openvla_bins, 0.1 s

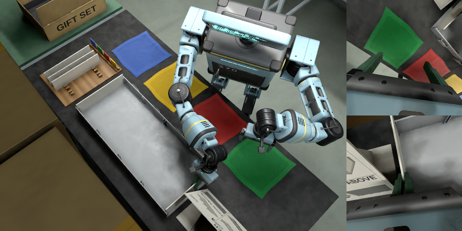R 94 304 1447, -37 71 60, -66 -65 37, 5. L 342 122 1395, 0 50 87, -93 -31 18, 110. Base. Camera 1479, 0 -50 -87

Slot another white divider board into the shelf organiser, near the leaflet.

128 129 129 128 128 128 0 128 128 128 128 128 128 255 128 128 128
